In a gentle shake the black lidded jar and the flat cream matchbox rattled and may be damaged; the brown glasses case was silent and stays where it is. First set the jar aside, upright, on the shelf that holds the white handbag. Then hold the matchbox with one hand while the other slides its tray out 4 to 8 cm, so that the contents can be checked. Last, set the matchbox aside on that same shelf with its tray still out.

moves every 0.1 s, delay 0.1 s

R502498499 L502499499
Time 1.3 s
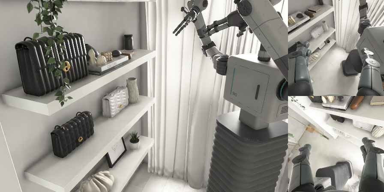C523 R558536604438564454475539589126t500425646i512574647m488574647e627579666 L580527472480556580598508519126t500575645i512426647m488426647e632571389

R498500504501502500500t500506500i500494500m500494500
R491502511502504500500t500511500i500489500m500489500
R482505520503507500500t500511503i500492502m500492502
R475507528505509499500t500499499i500501499m500501499
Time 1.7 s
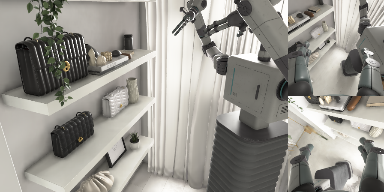C523 R554537608437565458479538590115t500433646i512565647m488565647e627579666 L580527472480556580598508519126t500575645i512426647m488426647e632571389

R469508534506511499500t500500499i500498499m500498499
R467509536506512499500i500498499m500498499
R466510537506513499500t500503500i500499500m500499500
R465510537507513499500t500518502i500487502m500487502
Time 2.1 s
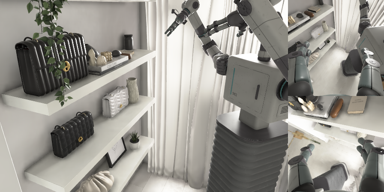C523 R540542623433569474495530595112t500434646i512563647m488563647e628577666 L580527472480556580598508519126t500575645i512426647m488426647e632571389

R465509537507513500500t500501500i500499500m500499500
R465509537507514500500t500509501i500492501m500492501
R465509538507514500500t500492499i500506499m500506499
R465509537507513499500t500494499
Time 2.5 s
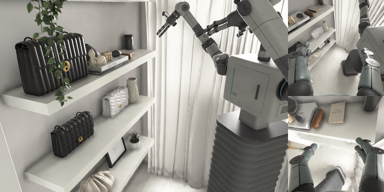C523 R524547640431572494514521597097t500443647i512557648m488557648e627573665 L580527472480556580598508519126t500575645i512426647m488426647e632571389

R464509538506513499500
R464510538506513500500i500502499m500502499e481494497
R464510538507514500500
R464509537507514500500
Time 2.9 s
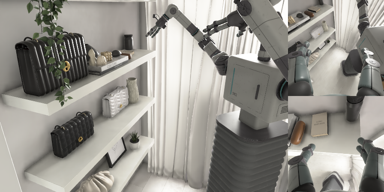C523 R508552657433573513532512594110t500436646i512563647m488563647e620569664 L580527472480556580598508519126t500575645i512426647m488426647e632571389

R465509536507513500500
R468508533506512500500
R474506528505510500500
R480504522505508500500
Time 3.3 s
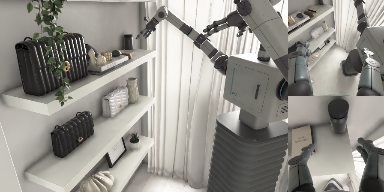C523 R493557673438572532549503587110t500436646i512563647m488563647e610564661 L580527472480556580598508519126t500575645i512426647m488426647e633571389

R488501512
R496499504501502501500
hold
hold
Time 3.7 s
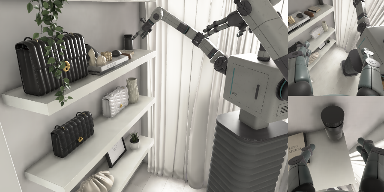C523 R488558678441571538554500584110t500436646i512563647m488563647e606561658 L580527472480556580598508519126t500575645i512426647m488426647e633571389

hold
hold
hold
R503497498
R504497498
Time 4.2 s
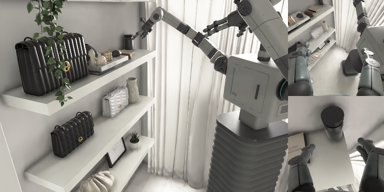C523 R488558678440571538554500584110t500436646i512563647m488563647e606561658 L580527472480556580598508519126t500575645i512426647m488426647e633571389

R504497499
hold
hold
R495502502t500502500i500498500m500498500
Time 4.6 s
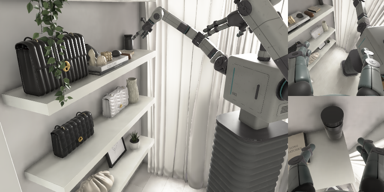C523 R489558678440571538554500584110t500436646i512563647m488563647e607561659 L580527472480556580598508519126t500575645i512426647m488426647e633571389

R487505506t500505500i500495500m500495500
R480509510i500495500m500495500
R477510512t500506500i500493500m500493500
R478509512501500500500t500509500
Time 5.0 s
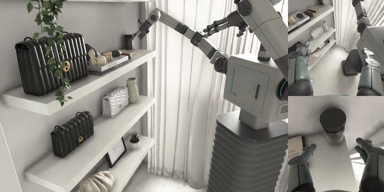C523 R482561681441571538554500584101t500440646i512558647m488558647e603559657 L580527472480556580598508519126t500575645i512426647m488426647e633571389

R481506512t500508500i500495500m500495500
R484503510t500506499i500495500m500495500
R486502509t500499499i500495500m500495500
R488500508t500499500
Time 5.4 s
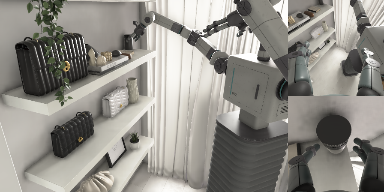C523 R473565687441571538554499584086t500449646i512552646m488552646e596556653 L580527472480556580598508519126t500575645i512426647m488426647e633571389

R490499507t500501500
R495499504i500497500m500497500
Rt500511500i500490500m500490500
Rt500502500i500498500m500498500
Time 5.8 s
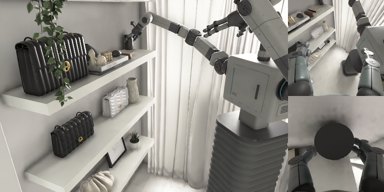C523 R469565689441571538554499584082t500449645i512548646m488548646e591555649 L580527472480556580598508519126t500575645i512426647m488426647e633571389

R503498499i500498500m500498500
Rt500501500i500495500m500495500
Ri500495500m500495500
Rt500504500i500495500m500495500
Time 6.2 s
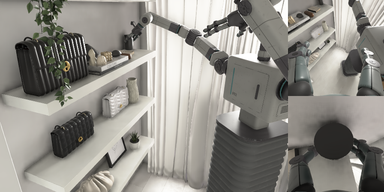C523 R469565689441571538554500584072t500453645i512542647m488542647e591555650 L580527472480556580598508519126t500575645i512426647m488426647e633571389

Rt500504500i500495500m500495500
Rt500505500i500495500m500495500
Rt500499500i500495500m500495500
Rt500504500i500497500m500497500
R502498499t500515499i500491499m500490499
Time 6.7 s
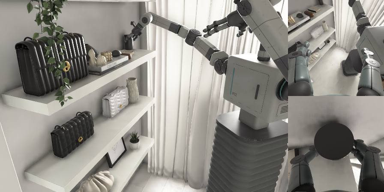C523 R469565689441571538554500584065t500455646i512537647m488538647e591555650 L580527472480556580598508519126t500575645i512426647m488426647e633571389

Rt500526496i500484497m500484497
Rt500528494i500481496m500481496
Rt500528494i500479496m500478496
Rt500527494m500478495
Ri500478495
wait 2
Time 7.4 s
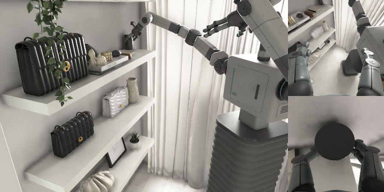C523 R469565689441571538554500584061t500459645i512536647m488537646e591555649 L580527472480556580598508519126t500575645i512426647m488426647e633571389

hold
R503497499
hold
R503497499
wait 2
R503487498
R505478497
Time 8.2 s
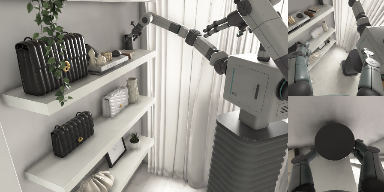C523 R469565689441571538554500584061t500459645i512536647m488537647e591555650 L580527472480556580598508519126t500575645i512426647m488426647e633571389

R515475492
R527481487
R536488485e525516520
R540495484
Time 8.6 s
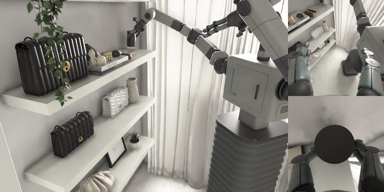C523 R476557686441571539554499584060t500459645i512535646m488537646e595553651 L580528472480556580598508519126t500575645i512426647m488426647e633571389

R539498483
R537498482e524518514
R537498481e529506510
R541498480e535500508
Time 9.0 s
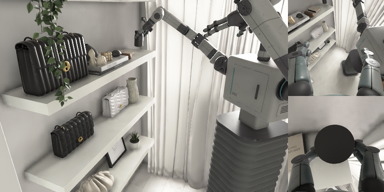C523 R491557679440570538554500584060t500459645i512535646m488537646e606563659 L580527473480556580598508519126t500575645i512426647m488426647e633571389

R548496478e540500508
R553497477
R554498477
R552501477
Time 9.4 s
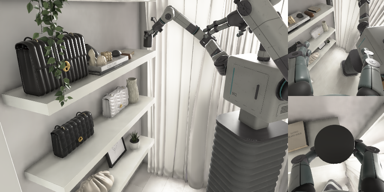C523 R510557670440570539554500584060t500459645i512535646m488537646e623564663 L580527472480556580598508519126t500575645i512426647m488426647e633571389

R551502475
R545509473499498499500
R537519470499496499500e532518501
R524531471500494500500e522524502
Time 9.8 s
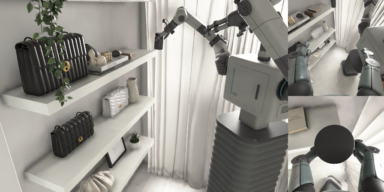C523 R530561660440570537553500585060t500459645i512535646m488537646e641566663 L580527472480556580598508519126t500575645i512426647m488426647e632571389

R510540473500492500500e517524502 L502499500
R499543476500491500500
R495545479499491500500
R494546482499491500500
